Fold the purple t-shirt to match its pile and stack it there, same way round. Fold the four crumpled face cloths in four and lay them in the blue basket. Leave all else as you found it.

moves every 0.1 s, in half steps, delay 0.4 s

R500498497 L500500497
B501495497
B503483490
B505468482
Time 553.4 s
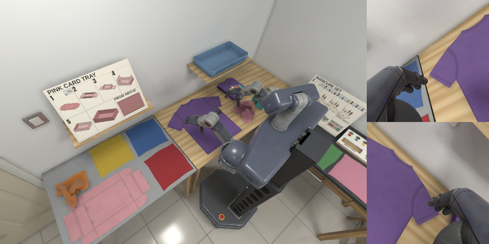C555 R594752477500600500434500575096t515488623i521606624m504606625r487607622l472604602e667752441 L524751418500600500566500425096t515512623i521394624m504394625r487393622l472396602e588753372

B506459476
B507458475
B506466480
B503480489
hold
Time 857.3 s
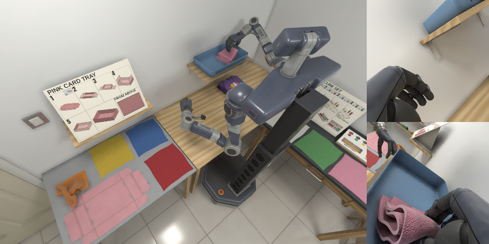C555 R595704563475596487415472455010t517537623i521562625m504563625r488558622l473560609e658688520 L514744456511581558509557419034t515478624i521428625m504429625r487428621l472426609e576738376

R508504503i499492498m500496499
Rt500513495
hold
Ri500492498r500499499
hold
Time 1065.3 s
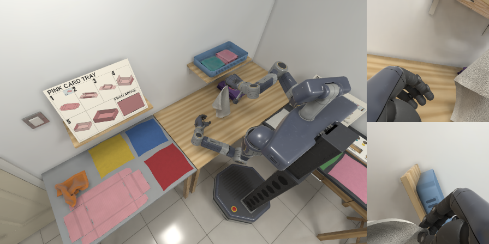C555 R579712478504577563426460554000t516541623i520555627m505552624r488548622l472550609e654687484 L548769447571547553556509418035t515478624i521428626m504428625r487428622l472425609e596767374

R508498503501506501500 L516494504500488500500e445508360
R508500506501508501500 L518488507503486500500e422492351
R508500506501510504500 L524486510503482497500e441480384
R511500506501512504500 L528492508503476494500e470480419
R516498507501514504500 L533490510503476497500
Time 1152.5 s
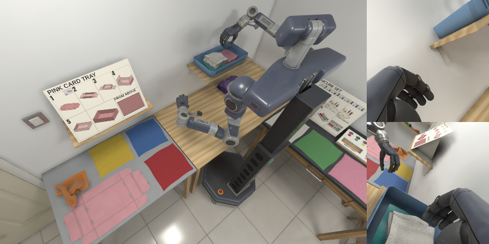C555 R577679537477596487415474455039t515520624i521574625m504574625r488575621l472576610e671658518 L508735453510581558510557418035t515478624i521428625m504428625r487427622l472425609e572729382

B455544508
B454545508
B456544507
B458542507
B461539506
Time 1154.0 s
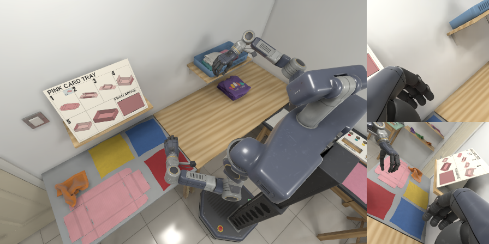C555 R557679465478597487418474450039t515520624i521574625m504574625r488575621l472576610e651658453 L493735377507581559515557420035t515478624i521428625m504428625r487427622l472425609e561729311

B497559512
B497560513
B498558513
B498554512
B498549511
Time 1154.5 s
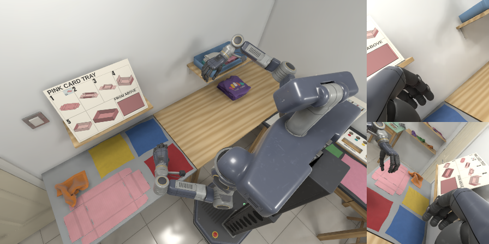C555 R531678445479597486420474446039t515520624i521574625m504574625r488575621l472576610e627658438 L470735355505580559518558420035t515478624i521428625m504428625r487427622l472425609e542729293

B499541509
B499530506
B499517504
B500507502
B503506501
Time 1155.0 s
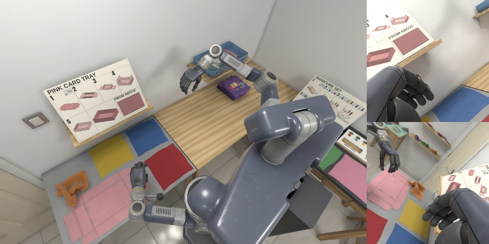C555 R506679426479597485422474443039t515520624i521574625m504574625r488575621l472576610e601658420 L449735333503581559521557421035t515478624i521428625m504428625r487427622l472425609e522729272

B508514503
B513525505
B517535507
B520543509
B523550511
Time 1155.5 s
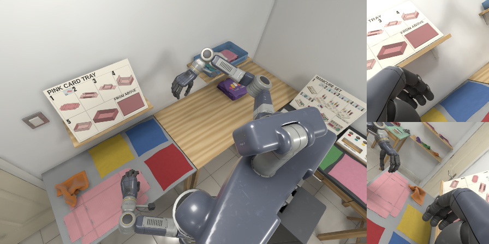C555 R501679421479596484423474443039t515520624i521574625m504574625r488575621l472576610e594659417 L444735327501581559522557421035t515478624i521428625m504428625r487427622l472425609e517729267

B525554511
B527557512
B528559512
B528560513
B528559513
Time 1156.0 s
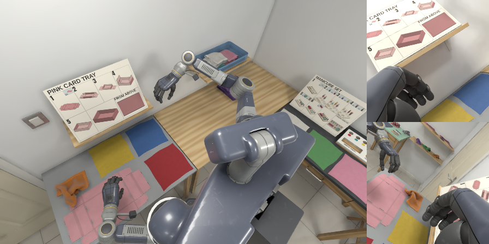C555 R467679409480597484425474439039t515520624i521574625m504574625r488575621l472576610e564658410 L415735313499581559525557422035t515478624i521428625m504428625r487427622l472425609e492729258

L499500496 B527556512
B525552511
B522547510
B519540508
B515532506
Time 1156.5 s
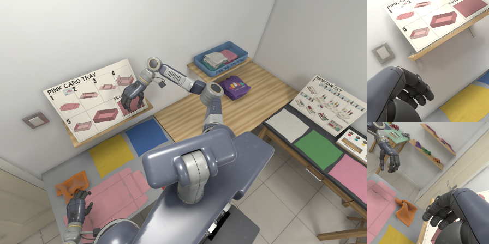C555 R428679393481597483428474436039t515520624i521574625m504574625r488575621l472576610e524659399 L380735295497581559529557423035t515478624i521428625m504428625r487427622l472425609e460729243

B511523505
B506513503
hold
hold
hold
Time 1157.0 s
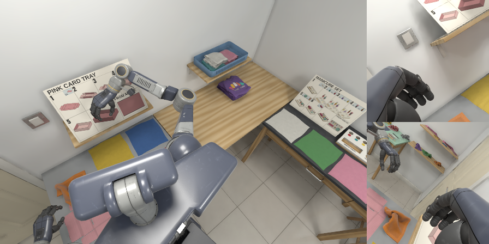C555 R403679382481597482429474434039t515520624i521574625m504574625r488575621l472576610e500658390 L358735283495581559531557424035t515478624i521428625m504428625r487427622l472425609e440729233

hold
hold
hold
hold
hold
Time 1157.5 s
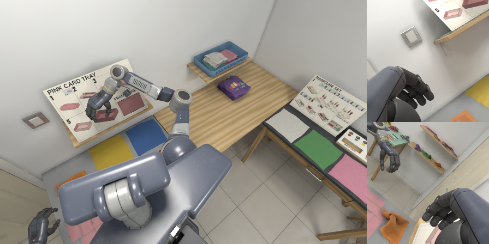C555 R404679382481596482430474434039t515520624i521574625m504574625r488575621l472576610e499658390 L359735283495581559531557424035t515478624i521428625m504428625r487427622l472425609e439729233

hold
hold
R508520472497508503500t500499500l501501500
R513542445496514507500i500501500m500501500r500501500
R517548435494516508500
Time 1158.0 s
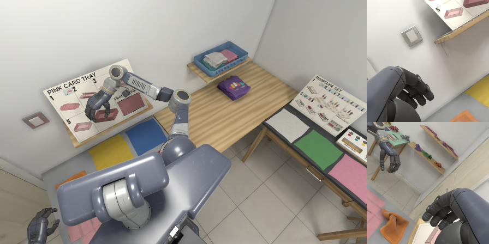C555 R403679382481597482430474434039t515520624i521574625m504574625r488575621l472576610e499658390 L358735283495581559531557424035t515478624i521428625m504428625r487427622l472425609e439729233

R518544436493516510500l500501500e557544486
R518546436493516510500
R516548439494516508500
R504556453494514508500
R494566472494512508500
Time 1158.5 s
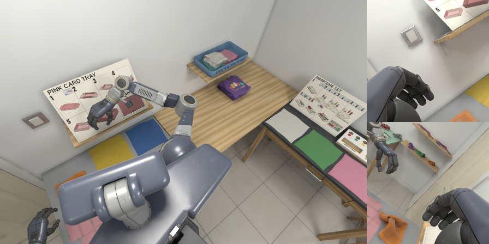C555 R406689370473594481424467443041t515519624i521575625m504575625r488576621l473577610e511669388 L358735283495581559531557424035t515478624i521428625m504428625r487427622l472425609e439729233

R490570479494512508500e517554475
R492570480496512510500e516550473
R492570480496512510500e514554469
R492570480497510508500e510556465
R492570480497510508500e509556460
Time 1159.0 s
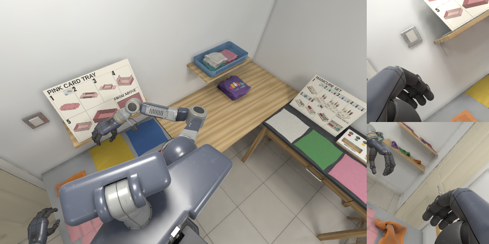C555 R405705359463591480421458456041t515519624i521575625m504575625r488576621l473578610e519683381 L358735283495581559531557424035t515478624i521428625m504428625r487427622l472425609e439729233

R492572480497512508500e507558456
R490572479497512508500e506558452
R492570480496512510500e504556448
R492570480496512510500
R493566482496510507500
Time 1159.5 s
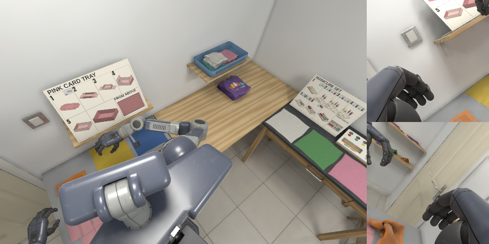C555 R403723354454587481420450465041t515519624i521575625m504575625r488576621l473578610e523698371 L358735283495581559531557424035t515478624i521428625m504428625r487427622l472425609e439729233

R496540487499506504500
hold
hold
hold
hold
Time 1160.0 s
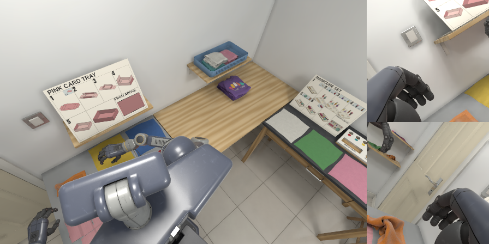C555 R400741350446582482422443476041t515519624i521575625m504575625r488576621l473578610e523712356 L358735283495581559531557424035t515478624i521428625m504428625r487427622l472425609e439729233

hold
R501502499 L501502499
R501510499e499510501 L501510499e499512501
R501522499e500524503 L501524499e499526501
R501534499e499536501 L501536499e499538501
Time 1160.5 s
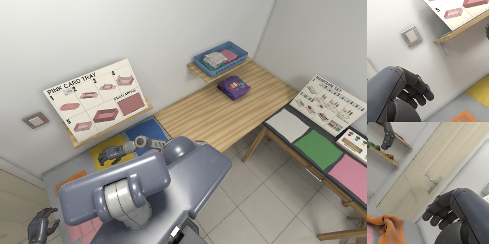C555 R399742350445582483422443476041t515519624i521575625m504575625r488576621l473578610e523712356 L358735283495581559531557424035t515478624i521428625m504428625r487427622l472425609e439729233

R501544499e497544497 L501544499e500540500
R501552499e499548493 L501550499e501540499
R501546499e499544496 L501546499e501540499
R501540499e500540500 L501540499e499540499
R501538499e499540501 L501538499e500540500
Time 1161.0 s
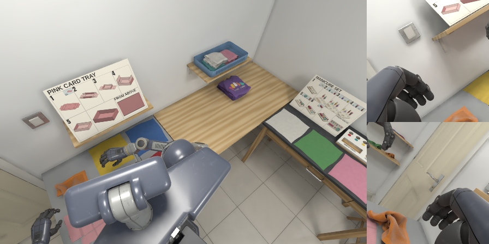C555 R399749350445582483422443476041t515519624i521575625m504575625r488576621l473578610e523720356 L358743283495581559531557424035t515478624i521428625m504428625r487427622l472425609e439736233

R501540499e499540501 L501540499e499540501
R501540499e500540500 L501540499e499540501
R501536499e499540501 L501536499e499540501
R501538499e500540500 L501538499e500540500
R501540499e500540500 L501540499e500540500
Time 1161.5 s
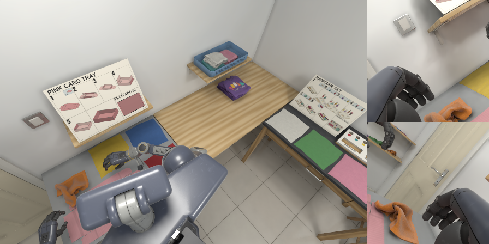C555 R399762350445582483422443476041t515519624i521575625m504575625r488576621l473578610e523731355 L358755283495581559531557424035t515478624i521428625m504428625r487427622l472425609e439747233

R501538499e500540503 L501538499e499540501
R501538499e500540503 L500538497e499542501
R501538499e499542501 L501538499e499542501
R501538499e500540503 L501538499e499542501
R501530499e501536507 L501530499e496542501
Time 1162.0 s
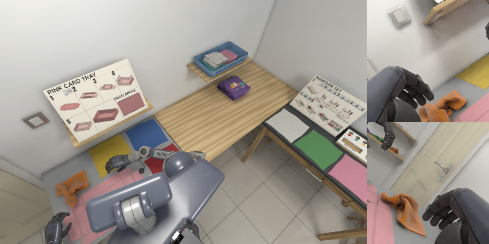C555 R399773350445582483422443476041t515519624i521575625m504575625r488576621l473578610e523742355 L358766283495581559531557424035t515478624i521428625m504428625r487427622l472425609e439758233

R501518499e500524508 L501518499e496530501
R501504499
hold
hold
hold
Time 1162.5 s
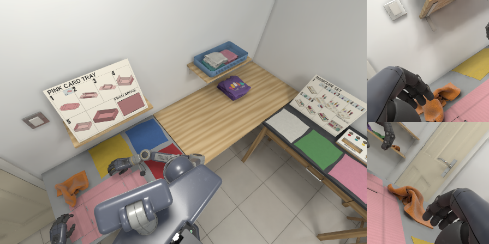C555 R399782350445582483422443476041t515519624i521575625m504575625r488576621l473578610e523752356 L358775283495581559531557424035t515478624i521428625m504428625r487427622l472425609e439769233

hold
B502500502
B511500512
B525501526
B537502539
B543502545
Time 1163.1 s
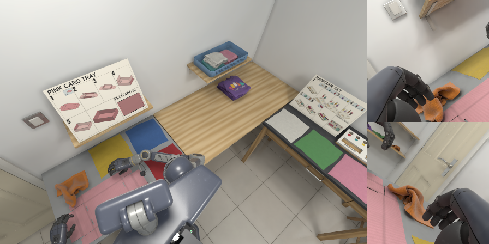C555 R399781350445582483422443475041t515519624i521575625m504575625r488576621l473578610e523752357 L358775282495581559531557424035t515478624i521428625m504428625r487427622l472425609e439769233

L494504503 B542502544
B533501535
B518501520
hold
hold
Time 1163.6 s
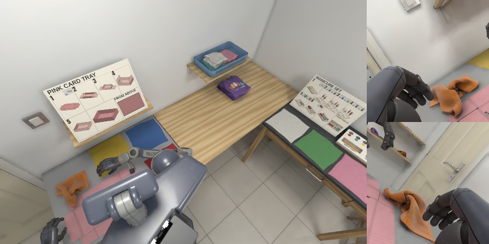C555 R372782349449582475426443465041t515519624i521575625m504575625r488576621l473578610e494752373 L340776277487581557542557429035t515478624i521428625m504428625r487427622l472425609e428769239

R506498497
hold
hold
hold
hold
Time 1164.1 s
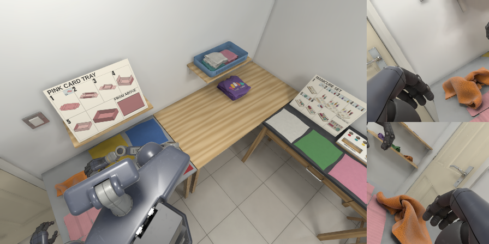C555 R367781347449582474427443462041t515519624i521575625m504575625r488576621l473578610e487752376 L338775274484580557544558431035t515478624i521428625m504428625r487427622l472425609e426769239

hold
hold
hold
R493510490499502504500t500503500i500499500r500499500l500499500
R483520480497504506500t501508499i500496500m501498500r500497500l500497500
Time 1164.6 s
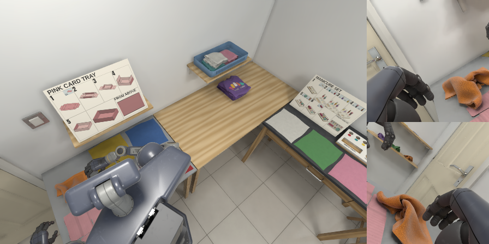C555 R366782348449582474427443462041t515519624i521575625m504575625r488576621l473578610e487752376 L337775275485581557544557431035t515478624i521428625m504428625r487427622l472425609e425769240

R482524476496506507500t500503500i500499500m500499500
R483524477497506508500t501507499i500496500m500497500r500497500l500497500
R483524477497506508500t500499500i500499500m500500501
R482524476496506507500t500504500i500496500m500499500r500498500l500498500
R483524477497506506500t500498501i500499500
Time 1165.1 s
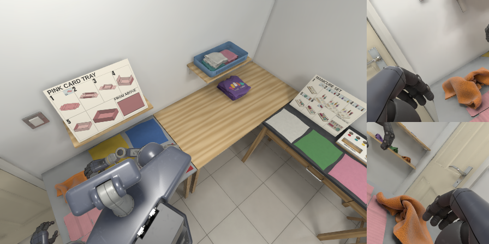C555 R363785344446580474428439465034t515524624i521572625m504574625r488573621l473575610e485756370 L337775275485581557544557431035t515478624i521428625m504428625r487427622l472425609e425769240

R483524480499504507500t500504499i500497499m500498499
R486522486499504507500t500498500i500501500m500497500
R492518492497504506500i500501500m500498500
R496516496497504506500
R496516496497502506500
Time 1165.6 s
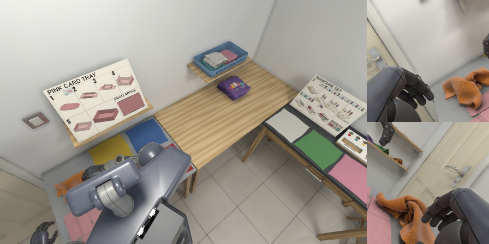C555 R358791339439575474431434470030t515526624i521570625m504572625r488571621l473573610e482764357 L337775275485581557544557431035t515478624i521428625m504428625r487427622l472425609e425769240

R494516497497502506500
R496516496497502506500
R493510496
R489502497
R489500497
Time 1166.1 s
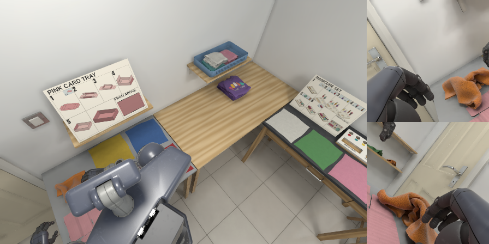C555 R355797337434571474434429475031t515524624i521570625m504570625r488571621l473573610e479767346 L337775275485581557544557431035t515478624i521428625m504428625r487427622l472425609e425769240

R489500500
R487498499
R489496497
R489496497
R487496499
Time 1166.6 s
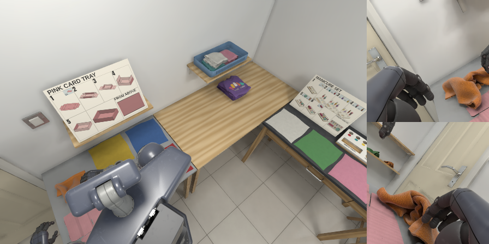C555 R352798337433570474435428475031t515525624i521570625m504570625r488571621l473573610e476768346 L337775275485581557544557431035t515478624i521428625m504428625r487427622l472425609e425769240

R487496499
R489496500
R490498499
R490498499
R493498499
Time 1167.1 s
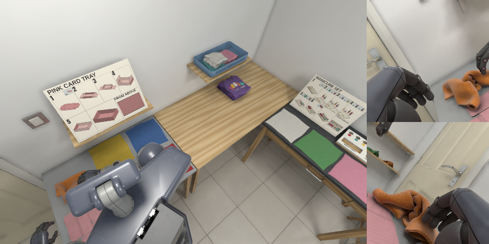C555 R348798336433570474435428475031t515524624i521570625m504570625r488571621l473573610e473767349 L337775274485581557544557431035t515478624i521428625m504428625r487427622l472425609e425769240

hold
hold
R503498500
hold
R496498504
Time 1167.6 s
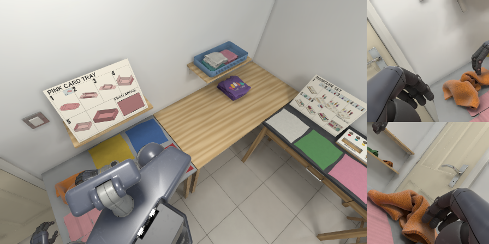C555 R345797336433570474435428475031t515524624i521570625m504570625r488571621l473573610e471767351 L337775275485581557544557431035t515478624i521428625m504428625r487427622l472425609e425769240

R486498511
R483498514
R486498514500498500500
R489498514501496501500
R490500513501496501500
R492500514500496500500
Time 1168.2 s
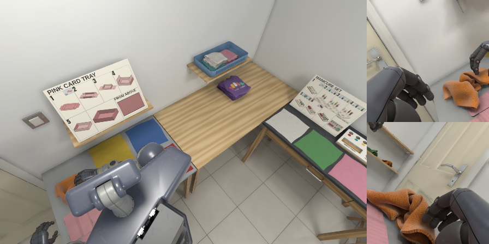C555 R342797338433570474435428475031t515524624i521570625m504570625r488571621l473573610e468766354 L337775275485581557544557431035t515478624i521428625m504428625r487427622l472425609e425769240

R494498517500494500500
R494498517
R494498517500496500500
R494498517500494500500
R493498518500494500500e480486525
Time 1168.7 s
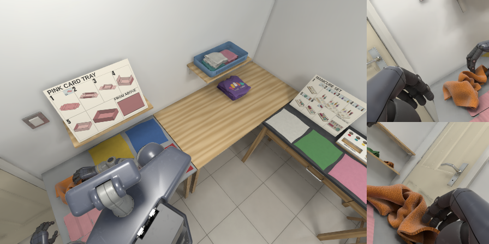C555 R340797343434570471436428472031t515524624i521570625m504570625r488571621l473573610e463764359 L337775275485581557544557431035t515478624i521428625m504428625r487427622l472425609e425769240

R493498518500494500500
R493500521500494500500
R493500518500494500500
R492498517500494500500
R493498516500494500500
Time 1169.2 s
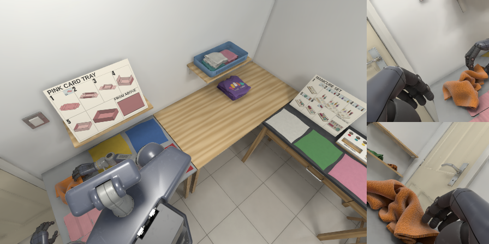C555 R338797347436570468438428469031t515524624i521570625m504570625r488571621l473573610e459761364 L337775275485581557544557431035t515478624i521428625m504428625r487427622l472425609e425769240

R492498517500496500500
R492500517500496500500
R492498517500496500500
R494498511
R500498503
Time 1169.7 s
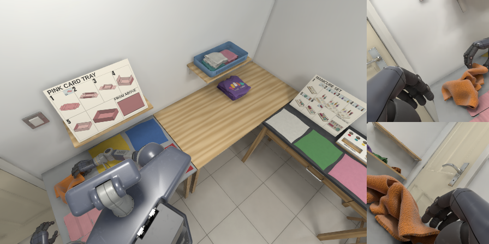C555 R335797352438570465439428466031t515524624i521570625m504570625r488571621l473573610e453758368 L337775275485581557544557431035t515478624i521428625m504428625r487427622l472425609e425769240

hold
hold
R501500499
hold
R500498500
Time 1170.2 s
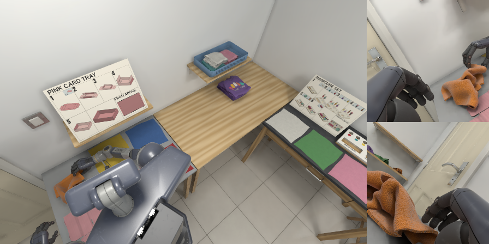C555 R334797355438570464440428465031t515524624i521570625m504570625r488571621l473573610e450756369 L337775275485581557544557431035t515478624i521428625m504428625r487427622l472425609e425769240

R497494497501498501500
R493492493
R490492493500498500500
R490492493r500497500l500497500
R493490493500498500500t500505500i500497500m500499500r500495500l500494500
R494490494500496500500t500510498i500495499m500497499r500495500
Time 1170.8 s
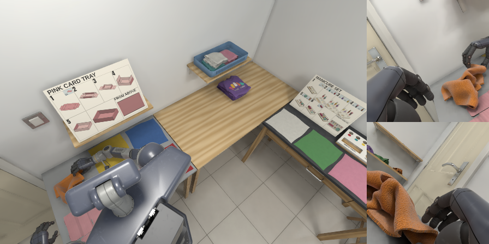C555 R333797354438570463440428464031t515524624i521570625m504570625r488571621l473573610e449756369 L337775275485581557544557431035t515478624i521428625m504428625r487427622l472425609e425769240

R493492493t500501500i500498500m500498500r500500501l500500499
R494492494t500502500i500498500m500498500r500497500l500498500
Rt500498502i500499501m500497501r500499500l500500499
R503500500t500501500i500499500m501500500r500497500l500497500
R504502501t500508498i500496499m500498499r500497500l500497500
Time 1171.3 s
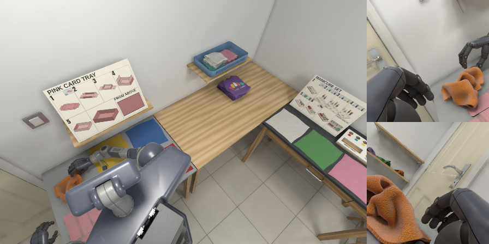C555 R330795353439570462441428463022t515530623i521567625m504569625r488566621l472568610e446754370 L337775275485581557544557431035t515478624i521428625m504428625r487427622l472425609e425769240

R507502501t500505500i500495500m500495500r500495500l500496500
R507502501t500502501i500497501m500496501l500496500
R504502501500498500500t500500502i500497501m500496501r500495500l500495500
R504502501t500503500i500495500m500495500
R504502501t500501499i500498499m500499499r500496500l500496500
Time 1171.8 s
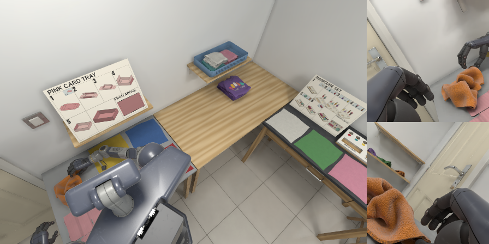C555 R330794352439570462441428463017t515533623i521564625m504566625r488563622l472565609e446754370 L337775275485581557544557431035t515478624i521428625m504428625r487427622l472425609e425769240

Rt500507498i500495499m500497499r500496500l500496500
Rt501512496i499493498m500497499l500496500
Rt501517494i499491497m500495498
Rm500496499r500499500
Rt501511496
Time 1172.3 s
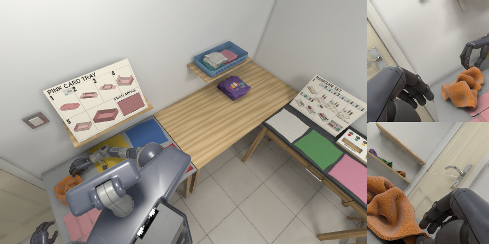C555 R331796353440570461441428462009t515535624i521559625m504560625r488557622l472559609e446754370 L337775275485581557544557431035t515478624i521428625m504428625r487427622l472425609e425769240

hold
Rr500499500
Rt502511496i500492497l500499500
hold
Rm500498499
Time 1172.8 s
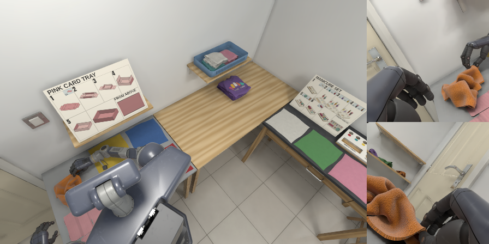C555 R331796353440570461441428462000t516543622i521557625m504556624r488553622l472555609e446754370 L337775275485581557544557431035t515478624i521428625m504428625r487427622l472425609e425769240

hold
hold
R501498501
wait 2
R503494497
R497476489500498500500e503492511
R493454482501496499500e503488520
R492444477501496499500e501486521
R492444477501496499500
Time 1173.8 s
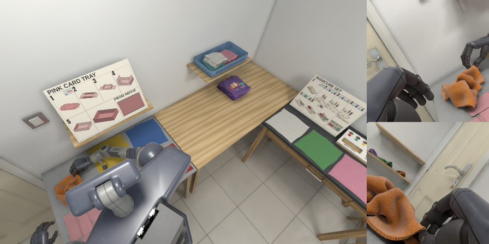C555 R331795353440570461441428462000t516543622i521557625m504556624r488553622l472555609e446754370 L337775275485581557544557431035t515478624i521428625m504428625r487427622l472425609e425769240

R490442476501496499500
R492442477501496499500
R492444477501496499500
R492444477501494499500e484470527
R492444475501494499500
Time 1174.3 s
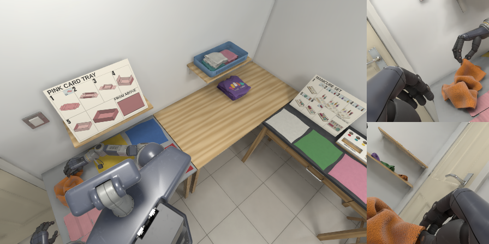C555 R328780346443571460442430459000t516543622i521557625m504556624r488553622l472555609e446750375 L337775275485581557544557431035t515478624i521428625m504428625r487427622l472425609e425769240

R492446477501496499500
R496466484
hold
R503498500500500500500
hold
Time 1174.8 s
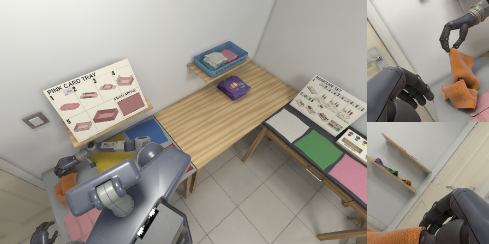C555 R325767341445573458442431456000t516543622i521557625m504556624r488553622l472555609e443743382 L337775275485581557544557431035t515478624i521428625m504428625r487427622l472425609e425769240

hold
hold
hold
hold
hold
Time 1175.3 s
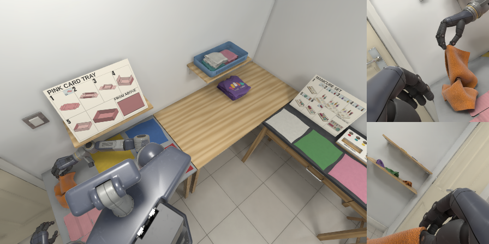C555 R325765341446573458442432455000t516543622i521557625m504556624r488553622l472555609e443743382 L337775275485581557544557431035t515478624i521428625m504428625r487427622l472425609e425769240

hold
hold
hold
hold
hold
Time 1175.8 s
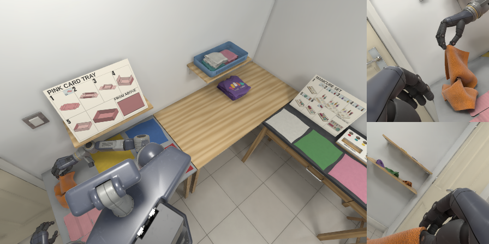C555 R325765341446573458442432455000t516543622i521557625m504556624r488553622l472555609e443743382 L337775275485581557544557431035t515478624i521428625m504428625r487427622l472425609e425769240

hold
hold
hold
hold
hold
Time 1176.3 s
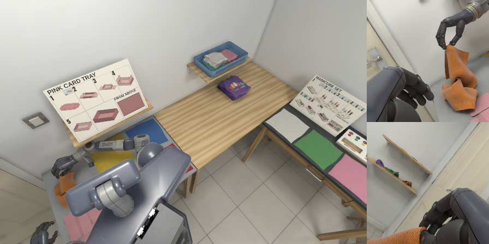C555 R325765341446573458442432455000t516543622i521557625m504556624r488553622l472555609e443743382 L337775275485581557544557431035t515478624i521428625m504428625r487427622l472425609e425769240

hold
hold
hold
hold
hold
